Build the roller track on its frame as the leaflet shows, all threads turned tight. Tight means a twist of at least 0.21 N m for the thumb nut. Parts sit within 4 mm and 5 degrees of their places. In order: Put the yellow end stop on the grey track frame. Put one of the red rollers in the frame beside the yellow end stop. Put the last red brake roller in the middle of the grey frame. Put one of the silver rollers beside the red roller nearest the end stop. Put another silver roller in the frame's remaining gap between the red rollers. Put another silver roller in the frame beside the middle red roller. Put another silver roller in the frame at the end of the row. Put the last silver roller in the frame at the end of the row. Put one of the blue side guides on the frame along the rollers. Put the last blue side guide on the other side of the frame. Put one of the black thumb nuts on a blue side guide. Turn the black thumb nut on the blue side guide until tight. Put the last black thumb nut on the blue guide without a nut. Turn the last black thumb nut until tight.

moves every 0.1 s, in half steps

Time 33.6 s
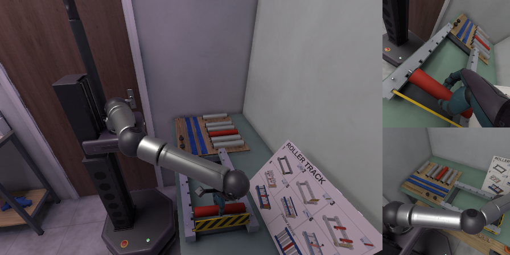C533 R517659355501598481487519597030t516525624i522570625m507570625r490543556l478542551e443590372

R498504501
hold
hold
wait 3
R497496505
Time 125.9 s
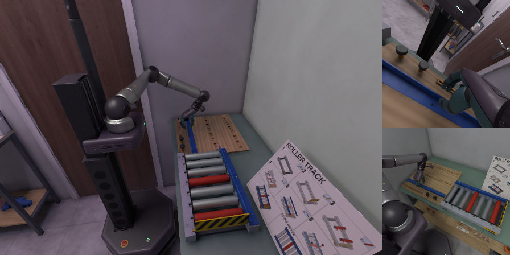C533 R482666512500600500401500487023t515528624i524565625m506566625r490540566l479539559e430580529

hold
hold
R499500498
R498506499t500501500
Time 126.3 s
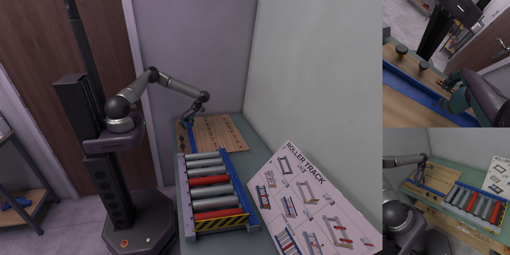C533 R482666512500600500401500487023t515528624i524565625m506566625r490540566l479539559e430581529

R495522497t501508498i499496499m500497499r500500499l500500499
R493538498499500498500t500501500i500499500m501500500l500499500
R495546497t500508498i499496499m500497499r500500498l500500499
R496540499t499501501i500497501m500497501r500500501l500500501
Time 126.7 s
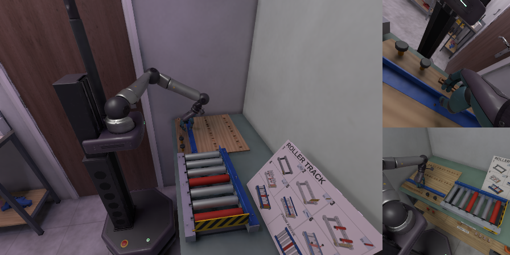C533 R482671512500600500401500487016t515533624i523563625m507564624r490540565l479539559e430583529

R498528499t500502501r500500501
Rt500501501i501496500m500497501
R499506496t500504500i500494500m500495500
Rt500504500i500494500m500495500
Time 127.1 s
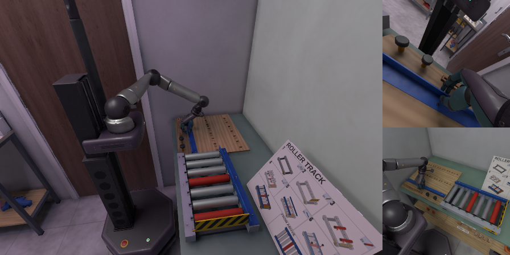C533 R482675512500600500401500487008t515536624i524558626m506560625r490540566l479539560e431585529

Rt500504500i500494500m500495500
Rt500499500i500495500m500495500
Ri500499500m500495500
Rt500505498i499496498m500499499
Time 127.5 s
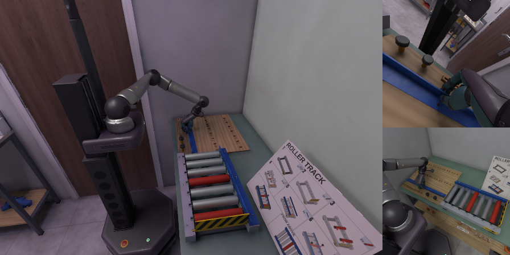C533 R482675512500600500401500487002t515536625i524553627m506554626r490540566l479539560e431585529

Rt501515495i498494497m500497497r500500498l500500498
R498494499t502522492i498490496m499494496r500500497l501500497
R498482499t503523491i497489496m499492496r500500497e494498502
R498464499i497488495r500500497l501501497
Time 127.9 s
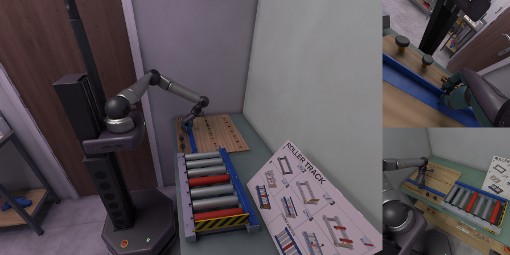C533 R482675512500600500401500487000t515539624i524553626m506554625r490540563l479539557e431585529

R499442498r500500497
R499422498m499491495r500500497l500500498
R499412498r500500497l500500498e484454496
R498414499
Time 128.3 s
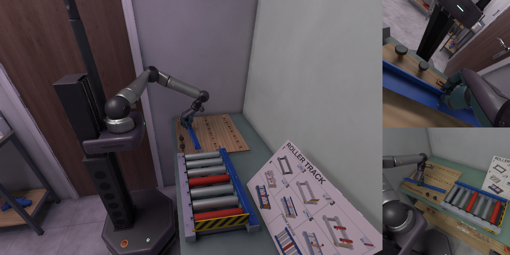C533 R482664512500600500401500487000t514539624i524552625m505554625r490540560l479540554e429579529

R498428499r500501497l500501498
R498446499
hold
Rr499501499l500501499
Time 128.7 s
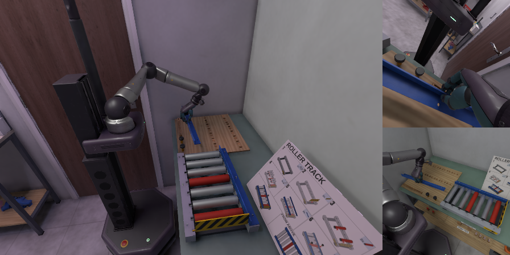C533 R482655512500600500401500487000t514539624i524552625m505554625r490541557l479541552e427574528

hold
hold
Rr500501499
hold
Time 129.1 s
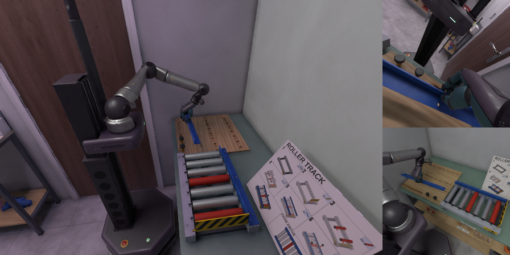C533 R482654512500600500401500487000t514539624i524552626m505554625r490542556l478542552e427574528

R499498496
R498498494
hold
hold
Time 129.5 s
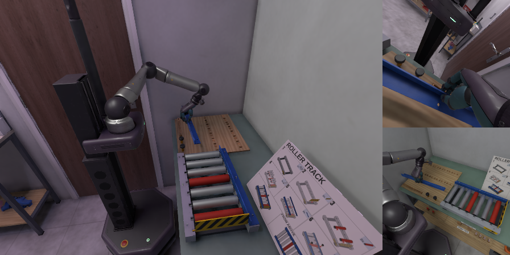C533 R482654511500600500401500487000t514539624i524552626m505554625r490542556l478542551e427574528

hold
R499478498
R500458494502498499500
R500430477502484499500e486468494
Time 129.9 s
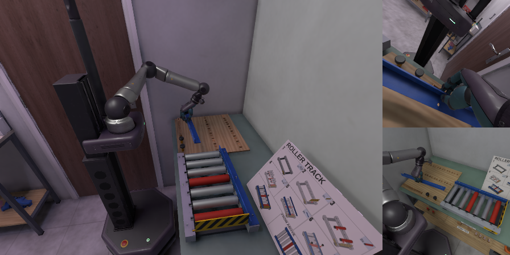C533 R482652511500600500401500487000t514539624i524552626m505554625r490542556l478542551e427572528

R498418457502470499500
R497432432502452499500
R498454415502438499500
R499478402502430499500
